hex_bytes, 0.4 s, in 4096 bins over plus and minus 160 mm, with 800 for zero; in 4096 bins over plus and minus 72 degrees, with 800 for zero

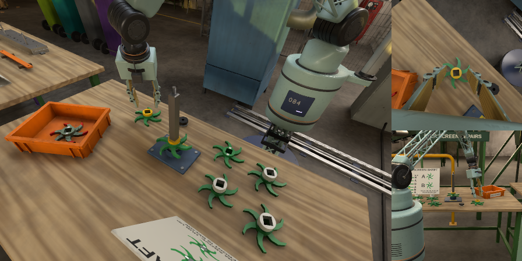R -179 452 659, -2 95 30, 100 0 9, 71. Base. Camera 1320, 5 68 74, 100 -8 0

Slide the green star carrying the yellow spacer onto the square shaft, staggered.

7DE80086E800800800993800800800
